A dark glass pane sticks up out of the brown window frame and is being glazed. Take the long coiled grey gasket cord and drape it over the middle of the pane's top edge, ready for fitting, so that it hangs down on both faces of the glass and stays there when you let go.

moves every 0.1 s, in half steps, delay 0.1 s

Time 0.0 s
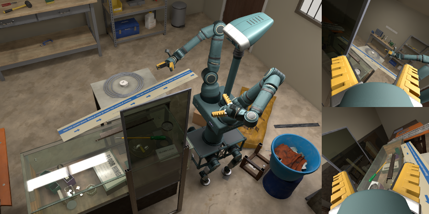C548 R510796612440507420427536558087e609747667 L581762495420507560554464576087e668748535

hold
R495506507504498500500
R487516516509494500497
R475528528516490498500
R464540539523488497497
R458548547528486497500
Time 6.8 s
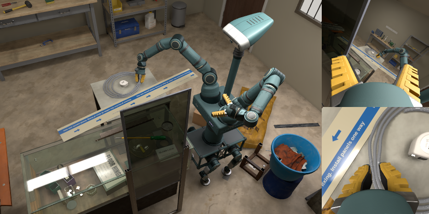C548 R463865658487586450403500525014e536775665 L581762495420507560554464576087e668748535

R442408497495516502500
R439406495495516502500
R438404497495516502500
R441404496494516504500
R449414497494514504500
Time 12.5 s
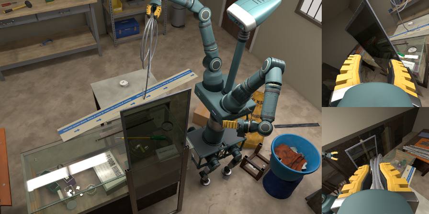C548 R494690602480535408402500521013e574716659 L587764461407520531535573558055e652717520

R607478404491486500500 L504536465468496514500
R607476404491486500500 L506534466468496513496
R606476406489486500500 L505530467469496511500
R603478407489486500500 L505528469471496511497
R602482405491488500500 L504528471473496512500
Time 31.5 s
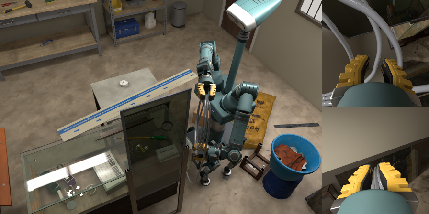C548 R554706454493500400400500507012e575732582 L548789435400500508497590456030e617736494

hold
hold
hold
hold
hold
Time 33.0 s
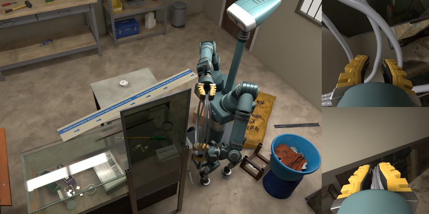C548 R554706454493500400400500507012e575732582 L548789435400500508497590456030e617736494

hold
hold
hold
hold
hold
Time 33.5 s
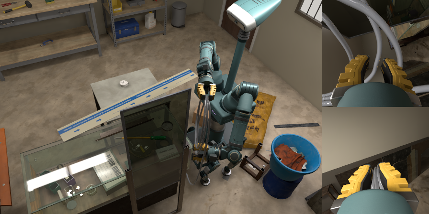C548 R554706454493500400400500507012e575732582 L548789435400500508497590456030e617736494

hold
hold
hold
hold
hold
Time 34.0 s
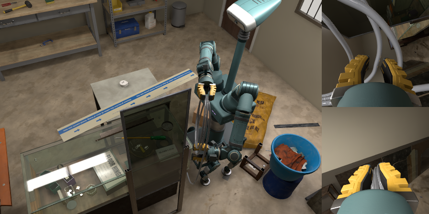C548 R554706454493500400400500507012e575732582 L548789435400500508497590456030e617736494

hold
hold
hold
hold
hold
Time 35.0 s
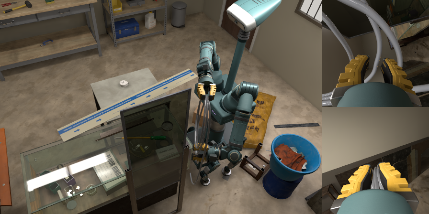C548 R554706454493500400400500507012e575732582 L548789435400500508497590456030e617736494

hold
hold
hold
hold
hold
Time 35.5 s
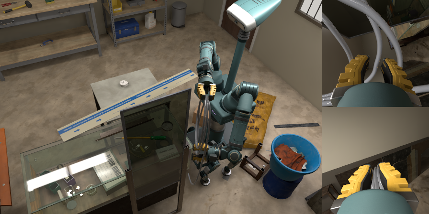C548 R554706454493500400400500507012e575732582 L548789435400500508497590456030e617736494

hold
hold
hold
hold
hold
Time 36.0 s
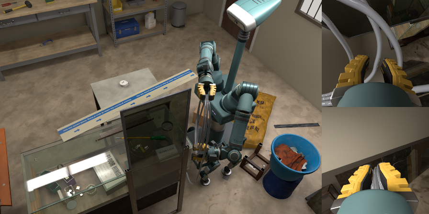C548 R554706454493500400400500507012e575732582 L548789435400500508497590456030e617736494

hold
hold
hold
hold
hold
hold
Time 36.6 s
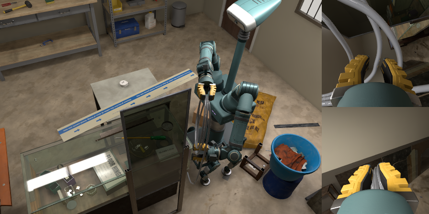C548 R554706454493500400400500507012e575732582 L548789435400500508497590456030e617736494

hold
hold
hold
hold
L508498501
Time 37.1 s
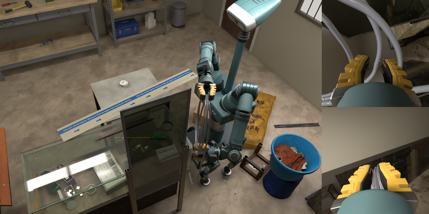C548 R554706454493500400400500507012e575732582 L548789435400500508497590456030e617736494

L515498500
L513498499
hold
hold
hold
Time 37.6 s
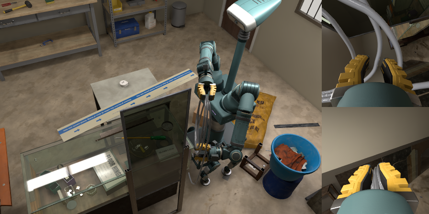C548 R554706454493500400400500507012e575732582 L550789435400500508497590456030e618736494

hold
hold
hold
hold
hold
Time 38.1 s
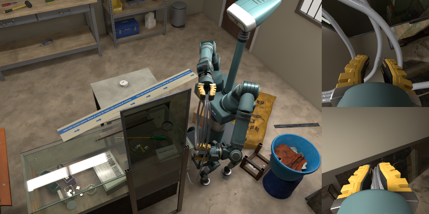C548 R554706454493500400400500507012e575732582 L550789435400500508497590456030e618736494

hold
hold
hold
hold
hold
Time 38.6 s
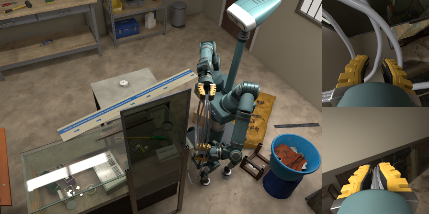C548 R554706454493500400400500507012e575732582 L550789435400500508497590456030e618736494

hold
hold
hold
L504500500
L507500499500500500470
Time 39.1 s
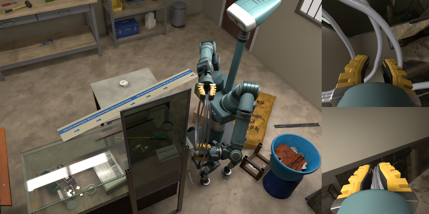C548 R554706454493500400400500507012e575732582 L550789435400500508497590456030e618736494

hold
L502500501
hold
hold
L500500500
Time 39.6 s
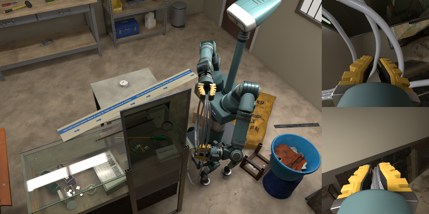C548 R554706454493500400400500507012e575732582 L551789435400500508497590456005e619736494

hold
hold
hold
hold
L504498502
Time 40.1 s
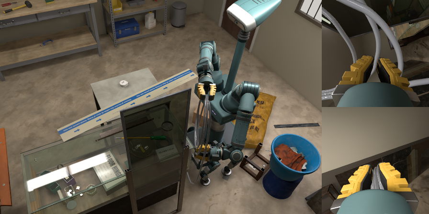C548 R554706454493500400400500507012e575732582 L551789435400500508497590456005e619736494

L517494505504500500500
L537486510511500500500
L559476515518500499500
L573468518522502499500
L580456522527502499500
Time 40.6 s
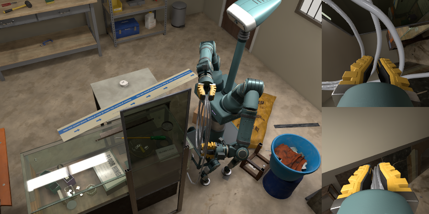C548 R554706454493500400400500507012e575732582 L560785437400500507497593465005e623732496

L582444522529500499500
L578428521530500500500
L570418515530500500500
L562410512532500501500
L556408511532500503500
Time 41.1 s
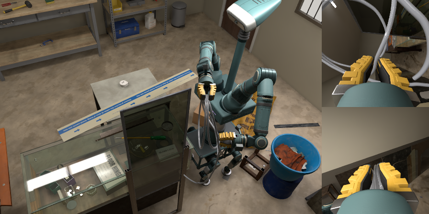C548 R554706454493500400400500507012e575732582 L580768442400498507498600491005e639723507

L554404510532500503500
R500500500500500500540 L552404510532500503500
R500500500500500500540 L551400507532500503500
R500500500500500500540 L542402503529498504500
R500500500500500500540 L530396491524496504500
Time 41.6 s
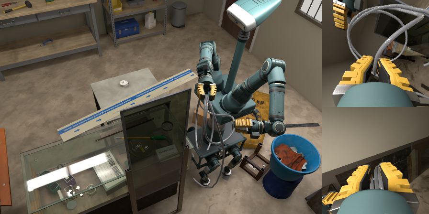C548 R554706454493500400400500507025e575732582 L594742444400495505496598519005e652717520

R500500504500500500525 L511398479519492506500
R501496529503500499500 L484408461510488507500
R503490558506498501500 L461416448503484508500
R507482590511498500500 L446422444496482509500
R506482607513496499500 L439426445492482509500
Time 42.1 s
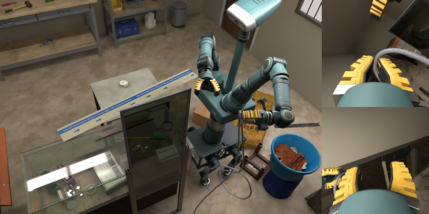C548 R555705463494503400400499506061e575727589 L592718435401490495489595529005e654717522

R509482611513496499500 L432438446491482507500
R506482612513496499500e503458610 L422444449491480505500
R506482612515496500500e507468605 L417456464492482503500
R502484612515498500500e511476601 L416466483490484502500
R496486614513500499500 L413476495489484500500
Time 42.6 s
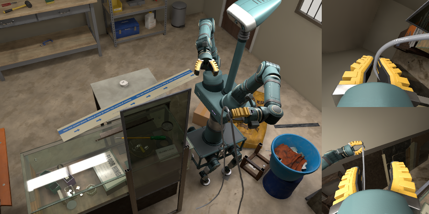C548 R557700492497514401400499503061e576714618 L573703423403485481481596520005e644719514

R488488613512502498500 L410482501490484498500
R477492608512506498500 L409488504492486499500
R469496607512510498500 L407492508493486497500
R461502605510512498500 L411490509491486496500
R458502606509512500500 L411490509491488496500
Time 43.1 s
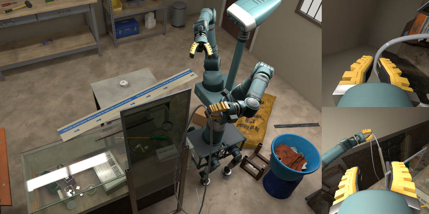C548 R552698521492524403400500509061e581711643 L549698424406485470481598509005e636720512

R456502603509514500500 L411490509491488496500
R455502598509514500500 L411492509491486496500
R463504586507512499500 L411490509493486497500
R470502570504510500500 L413490510493488497500e433514499
R483502540 L416490507491488496500
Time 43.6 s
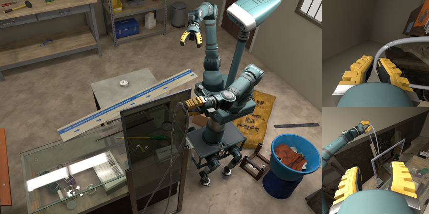C548 R542699547481530407402500520061e586714662 L526695427409485461484599500005e623722511

R493500512 L425490507493490497500
L442494503494492499500
L459494504496494500500
L479496504
L495496502500498500500
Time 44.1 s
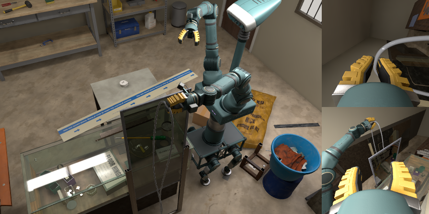C548 R540699550479530407402500522061e587714666 L510694429412485455486599493005e607727510

R502500501
hold
hold
hold
hold
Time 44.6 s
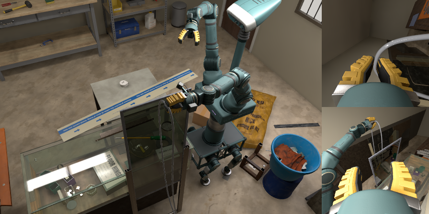C548 R540699550479530407402500522061e587714666 L510694429412485455486599493005e606728510

hold
hold
hold
hold
hold
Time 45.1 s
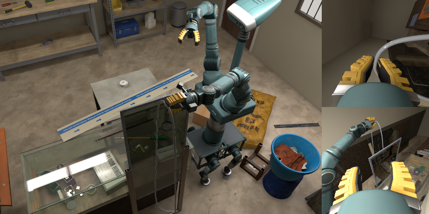C548 R540699550479530407402500522061e587714666 L510694429412485455486599493005e606728510

hold
hold
hold
hold
hold
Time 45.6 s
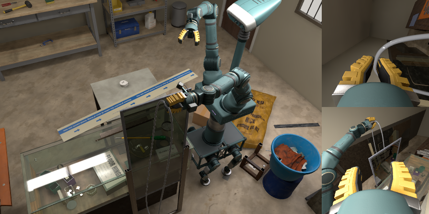C548 R540699550479530407402500522061e587714666 L510694429412485455486599493005e606728510

hold
hold
hold
hold
hold
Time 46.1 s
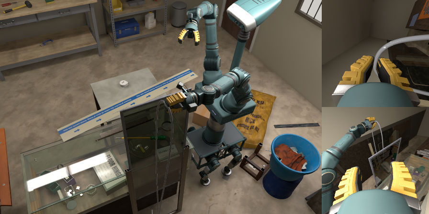C548 R540699550479530407402500522061e587714666 L510694429412485455486599493005e606728510

hold
hold
hold
hold
hold
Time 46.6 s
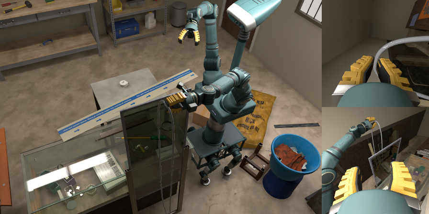C548 R540699550479530407402500522061e587714666 L510694429412485455486599493005e606728510

hold
hold
hold
hold
hold
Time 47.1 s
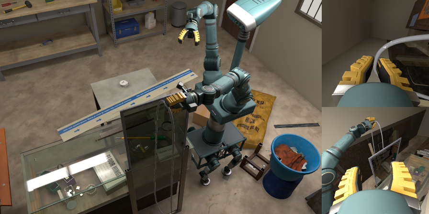C548 R540699550479530407402500522061e587714666 L510694429412485455486599493005e606728510

hold
hold
hold
hold
hold
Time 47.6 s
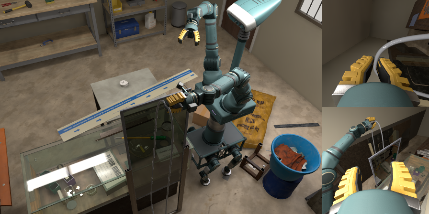C548 R540699550479530407402500522061e587714666 L510694429412485455486599493005e606728510

hold
hold
hold
hold
hold
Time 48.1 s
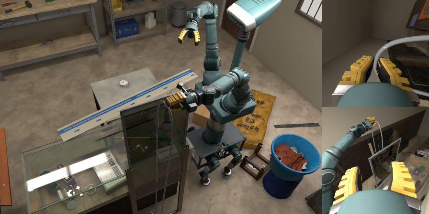C548 R540699550479530407402500522061e587714666 L510694429412485455486599493005e606728510

hold
hold
hold
hold
hold
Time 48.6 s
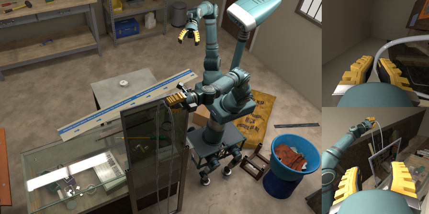C548 R540699550479530407402500522061e587714666 L510694429412485455486599493005e606728510

hold
hold
hold
hold
hold
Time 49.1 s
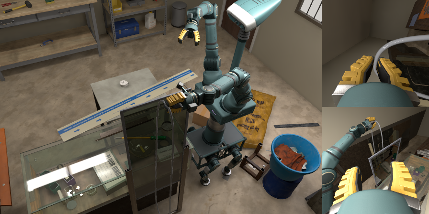C548 R540699550479530407402500522061e587714666 L510694429412485455486599493005e606728510

hold
hold
hold
hold
hold
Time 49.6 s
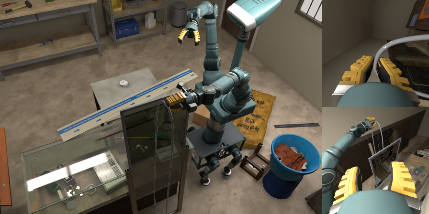C548 R540699550479530407402500522061e587714666 L510694429412485455486599493005e606728510

hold
hold
hold
hold
hold
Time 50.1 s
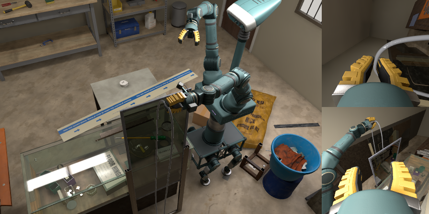C548 R540699550479530407402500522061e587714666 L510694429412485455486599493005e606728510

hold
hold
hold
hold
hold
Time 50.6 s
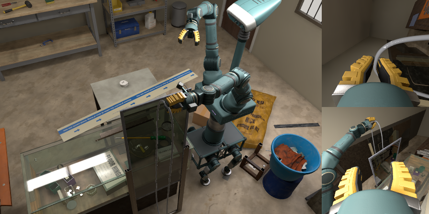C548 R540699550479530407402500522061e587714666 L510694429412485455486599493005e606728510

hold
hold
hold
hold
hold
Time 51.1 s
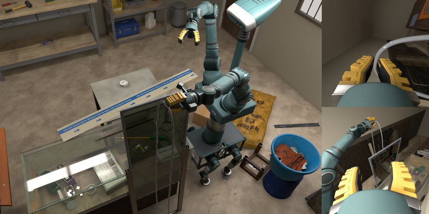C548 R540699550479530407402500522061e587714666 L510694429412485455486599493005e606728510

hold
hold
hold
hold
R489508526503506499500 L489500521500496500500
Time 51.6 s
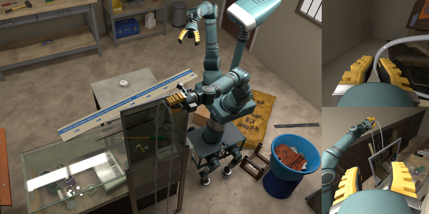C548 R540699550479530407402500522061e587714666 L510694429412485455486599493005e606728510

R476516555503512497500 L476502546498492499500
R468520584503516497500 L460502577499488497500
R463524595505518498500 L449504593499484497500
R460526598505520498500 L442506604499480497500
R459528595506522496500 L438510608499478497500
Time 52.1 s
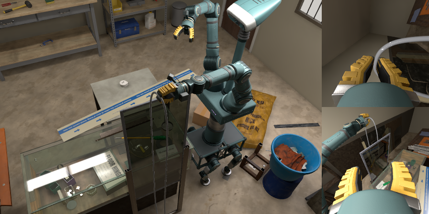C548 R533704568469534411406501534061e592717675 L501695445417486446489599491005e608723517

R458528597506520496500e530524546 L438512613499480497500
R458528602506520496500e530524541 L437518616500480496500
R457528604506520496500e539520532 L439528615502480496500
R458528602505522498500e547514522 L440542614503480499500e451508542
R460526598505522498500 L448554606502480501500
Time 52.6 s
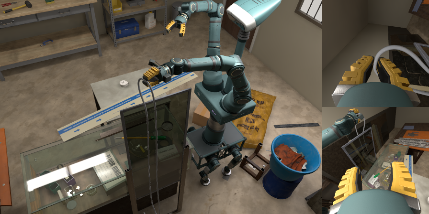C548 R523711595454539420414502551061e602723686 L485700475428488432493599490005e602721529

R460528598506522496500 L450566600502480501500
R456528601506522496500 L451572603503480499500
R457528599506520496500 L455574600504482500500
R459526600506520496500e517510512 L457578599504486500500
R458528602505522498500e515510511 L462582599504488500500
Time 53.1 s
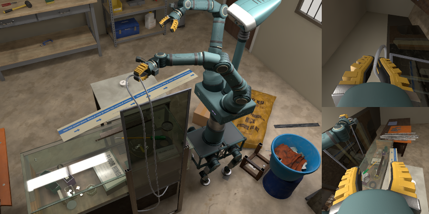C548 R512718621441544432425502566061e611726690 L473718502441490420495599491005e588726541

R458528602503522497500e512508507 L467586597505494498500
R458528602504522495500e508504501 L473592597506500496500
R460526598506520496500 L482592592507504494500
R462526593505520498500 L490594589508508492500
R467522577505516498500 L492598588506512492500
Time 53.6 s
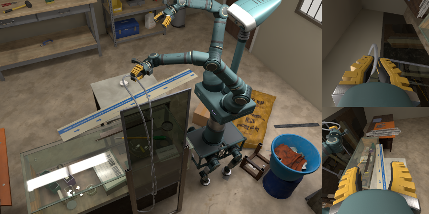C548 R502726648431549446439501579061e614728691 L466741527442496418499600496005e578733553

R475516559503512497500 L493600593507514490500
R486510533503508499500 L493602593508514491500
L494598589508512492500
L496600590508514491500
L494598589508514491500
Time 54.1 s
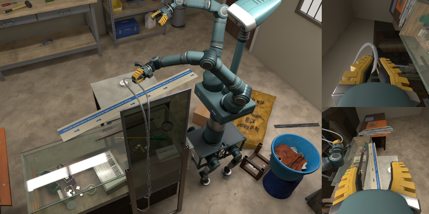C548 R497729658428550453445499584061e613728690 L465767551434505425506600502005e574736561

L493600591508514491500e479530543
L493600591508514492500
L495596587506514492500
L497598588507514490500
L496600590508514491500
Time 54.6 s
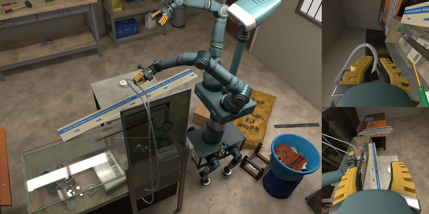C548 R497729658428550453445499584061e613727690 L464793574426516435515599507005e568745572

L494596589508514492500
L494600593508514492500
L493600591508514491500
L494600589508514491500
L494600589506514492500
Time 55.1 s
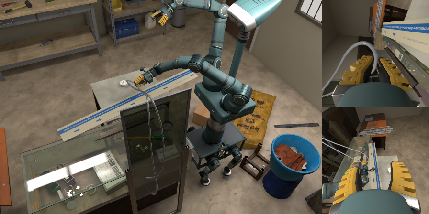C548 R497729658428550453445499584061e613727690 L463819598420526446524596512005e562760583

L496598590506514492500
L497600592508514491500
L495596587508514492500
L495594583508514492500
L497582573505512493500
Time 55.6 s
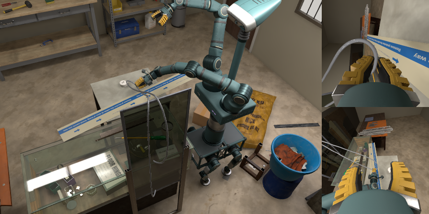C548 R497729658428550453445499584061e613727690 L462845621417535457532594514005e558782595

L498570565505512493500
L497550547504508495500
L498536534503506497500
L498518519
L499506506
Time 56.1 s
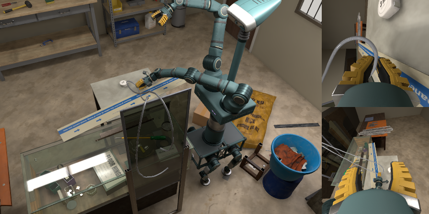C548 R497729658428550453445499584061e613727690 L461860634416540464537591515005e560802602

hold
hold
hold
hold
hold
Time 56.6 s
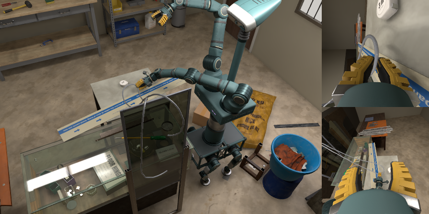C548 R497729658428550453445499584061e613727690 L461860635416540464537592515005e561804603

hold
hold
hold
hold
hold
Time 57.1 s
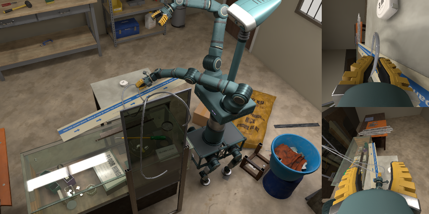C548 R497729658428550453445499584061e613727690 L461860635416540464537592515005e561804603

hold
hold
hold
hold
hold
